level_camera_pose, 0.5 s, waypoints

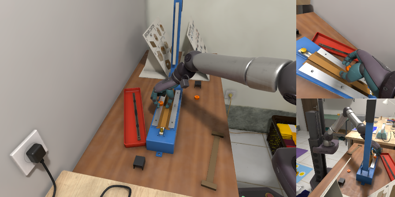R 44 507 643, 0 100 0, -98 0 21, 25, tips 17 27 124, 23 66 126, 7 67 126, -10 41 66, -22 39 59. Base. Camera 596, -2 59 81, 100 4 0
R511627411500600500402500521025t500500500i500500500m500500500r500500500l500500500 B500500500

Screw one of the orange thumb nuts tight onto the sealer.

R506627421500600500400500497024t498500500m500498500l500500499 B500500499
